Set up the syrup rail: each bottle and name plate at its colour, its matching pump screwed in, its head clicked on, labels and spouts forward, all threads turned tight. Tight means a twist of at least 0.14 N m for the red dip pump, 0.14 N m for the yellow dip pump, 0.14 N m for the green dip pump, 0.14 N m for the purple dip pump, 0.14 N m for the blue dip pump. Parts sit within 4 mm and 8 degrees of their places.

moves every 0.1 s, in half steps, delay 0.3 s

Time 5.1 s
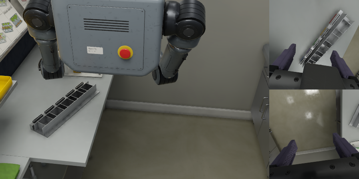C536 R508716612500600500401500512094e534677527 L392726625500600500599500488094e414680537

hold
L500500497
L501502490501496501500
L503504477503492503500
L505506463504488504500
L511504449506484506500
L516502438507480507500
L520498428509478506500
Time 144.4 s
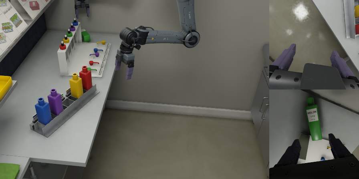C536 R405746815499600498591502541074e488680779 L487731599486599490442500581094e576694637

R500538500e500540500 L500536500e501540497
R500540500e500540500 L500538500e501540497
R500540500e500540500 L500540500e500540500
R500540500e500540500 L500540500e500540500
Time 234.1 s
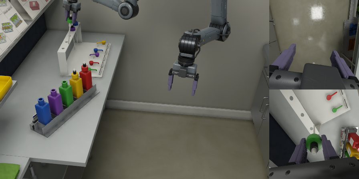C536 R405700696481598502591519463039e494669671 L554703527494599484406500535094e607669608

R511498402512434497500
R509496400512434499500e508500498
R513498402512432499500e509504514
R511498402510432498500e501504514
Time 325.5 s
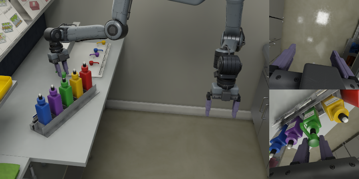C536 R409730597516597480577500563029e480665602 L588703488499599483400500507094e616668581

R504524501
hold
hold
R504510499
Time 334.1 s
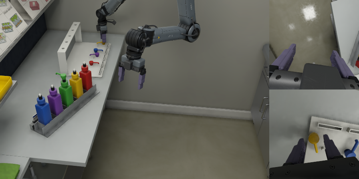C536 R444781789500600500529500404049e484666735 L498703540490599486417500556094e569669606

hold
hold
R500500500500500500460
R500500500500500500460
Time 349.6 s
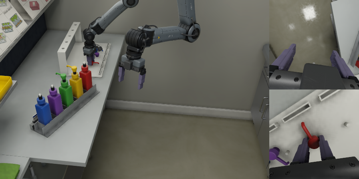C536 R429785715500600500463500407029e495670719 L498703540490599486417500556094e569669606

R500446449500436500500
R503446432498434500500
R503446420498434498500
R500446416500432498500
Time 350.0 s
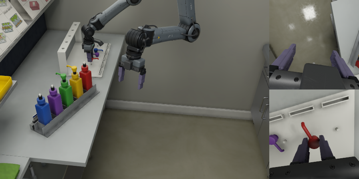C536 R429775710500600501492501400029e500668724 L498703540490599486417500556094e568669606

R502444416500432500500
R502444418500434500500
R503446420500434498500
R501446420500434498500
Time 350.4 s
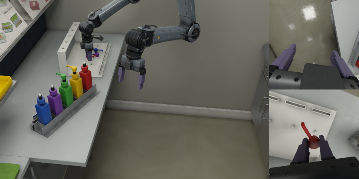C536 R430763692500600501543500410029e500667729 L498703540490599486417500556094e569669606

R503446422500432498500
R503448422498432500500
R503450420498434500500
R502450418500434498500
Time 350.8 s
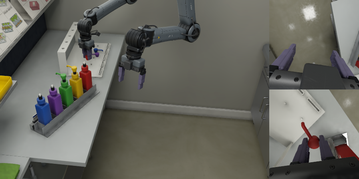C536 R430750675500600501582500442029e495668729 L498703540490599486417500556094e569669606

R502446416502434498500
R502444416500434500500
R503446420500434500500
R501452424500434500500
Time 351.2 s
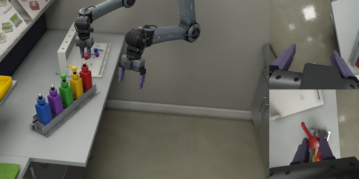C536 R431739657500600500600500490029e490670719 L498703540490598486417500556094e569669606

R502468436500436500500
R501488455500442500500
R501502475500456498500
R500510490500472498500
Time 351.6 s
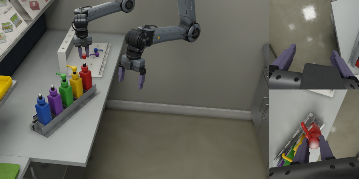C536 R431727640500600500592500540029e488670700 L498703540490598486417500556094e569669606

R502508498500486500500
hold
R500500500
hold
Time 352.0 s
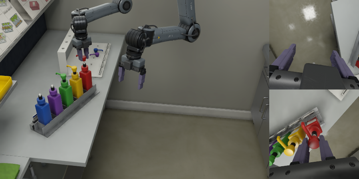C536 R431728635501600500576499565029e484670695 L498703540490598486417500556094e569669606

R500502500
R500508500500502500500
R500514500500504500500
R500518500
R500518500
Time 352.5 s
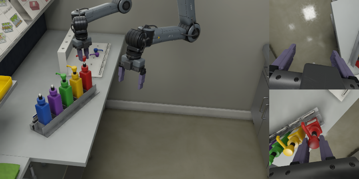C536 R431728635500600500575500566029e484670695 L498703540490599486417500556094e569669606

R500518500
R500522500
R500524502
R501524504
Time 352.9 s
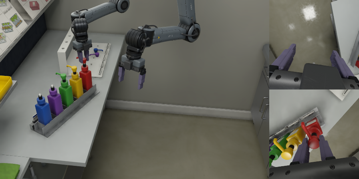C536 R431732635500600500576500565029e480670699 L498703540490599486417500556094e569669606

R503520504500502500500
hold
R503510505
R503502505
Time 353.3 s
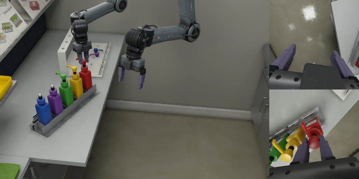C536 R431734634500600500576500565029e477670701 L498703540490598486417500556094e569668606

R503496504
R500490502
R498488500
R500488498
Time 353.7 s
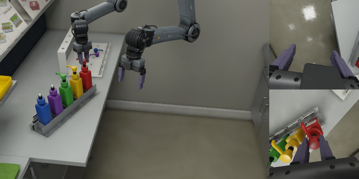C536 R431734635500600500577500564029e477670701 L498703540490599486417500556094e569669606

hold
hold
hold
R498502500
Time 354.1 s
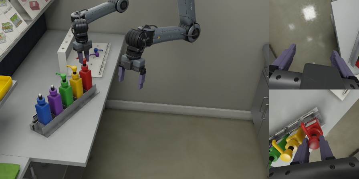C536 R432732635500600500577500564029e479670700 L498703540490599486417500556094e569669606

R498506500
R498506500
R500504498500500500516
hold
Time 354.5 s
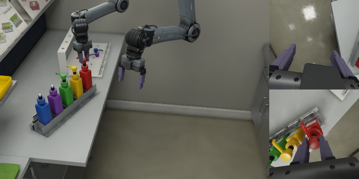C536 R432733635500600500577500564029e479670700 L498703540490599486417500556094e569669606

hold
hold
hold
hold
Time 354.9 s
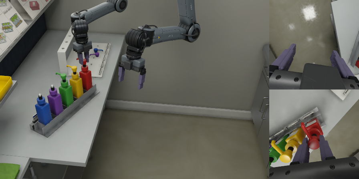C536 R431734635500600500577500564029e477670701 L498703540490599486417500556094e569669606

R502498500
R500478500
R500458500
R502458500
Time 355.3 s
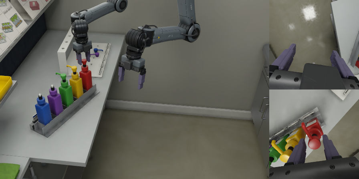C536 R431734635500600500577500564045e477670701 L498703540490599486417500556094e569669606

R500470502e533498479
R498484502
hold
hold
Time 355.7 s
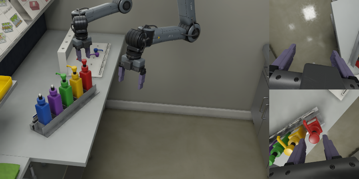C536 R432727635500600500577500564045e485670694 L498703540490599486417500556094e569669606

hold
B501500501
B509500506
B522500515
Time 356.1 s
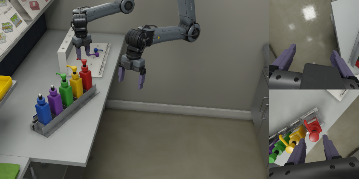C536 R431725635500600500577500564045e487670693 L498703540490599486417500556094e569669606

B537501525
B549501533
B555501536
B554500536
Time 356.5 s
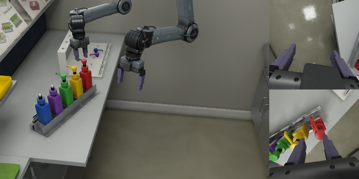C536 R427725629500600500575500567045e483670690 L496703536491599485416500554094e566669605

B548500533
B538500526
B525500517
hold
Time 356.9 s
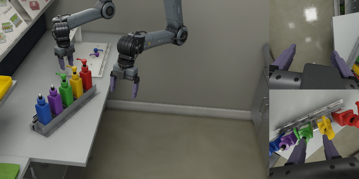C536 R411725605500600500567500574045e461670673 L490703521492598484410500544094e552669597

hold
hold
hold
hold
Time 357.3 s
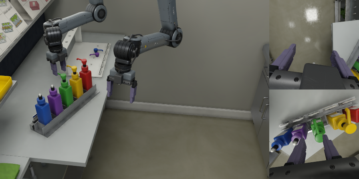C536 R405725596500600500564500577045e450669663 L488703514493598484408500540094e546669592

hold
R506500530500514500504
R511500562500528500500
R517502590500536500500
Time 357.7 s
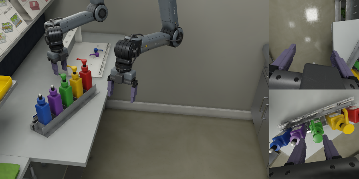C536 R406725596500600500564500577045e451670664 L489703515493599484409500540094e546669593

R517502600500542500500
R520502606500546500500
R520504606502548500500
R519508606502548500500
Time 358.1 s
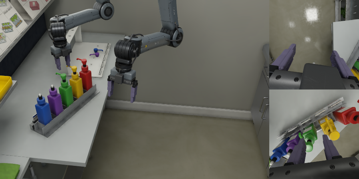C536 R409725611500600500579500561049e459670671 L489703515493599484409500540094e546669593

R517512606500546500500
R517516606500546500500
R517518604500546500500
R517524604500546500500
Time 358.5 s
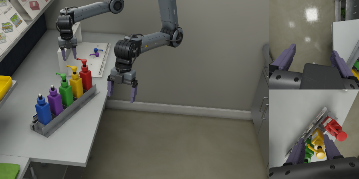C536 R413726634500600500596500529049e473666687 L489703515493599484409500540094e546669593

R517528602500546500500
R515530600500546500500e515454584
R515534600500546500500e519452572
R513536600500548500500e529456548
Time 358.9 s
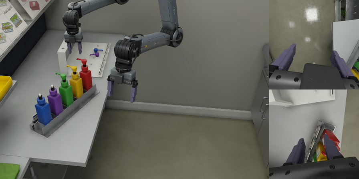C536 R417731657500600500600500494049e482659704 L489703515493599484409500540094e546669593

R515538598500548500500e536464523
R515538598500546500500e536472507
R515540600500546500500e532480498
R515540600502548500500
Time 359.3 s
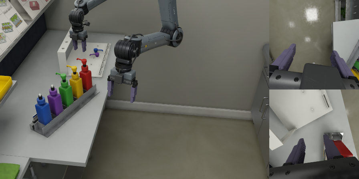C536 R420738679500600500591499458049e487649719 L489703515493599484408500540094e546668593

R515538598502548500500
R515538598500548502500
R515538600500548502500
R517538598500546500500
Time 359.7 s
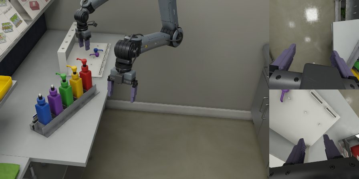C536 R424747701501600500570500429049e493645718 L489703515493599484408500540094e546668593

R515538598500546500500
R513536600502546500500
R515536598502546500500
R515538598500548500500
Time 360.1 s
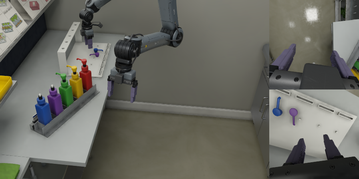C536 R427756723500600499540500408049e494645717 L489703515493599484409500540094e546668593

R515540596500550500500
R513544588502554500500
R511546574502556500500
R507538546500546500500
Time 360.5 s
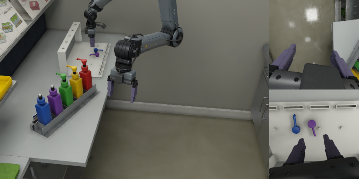C536 R430764745500600500504500400049e487649718 L489703515493599484408500540094e546668593

R502524520500530500500
R502512506502514500500
hold
hold
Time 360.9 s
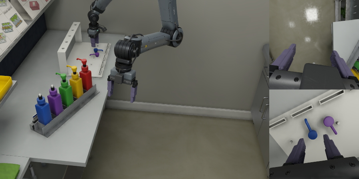C536 R432773758500600499468499405049e476654720 L488703515493599484408500540094e546668593

R500500500500500500500
hold
R500502500
R498516502500502498500
R498532502500504498500
R498542500
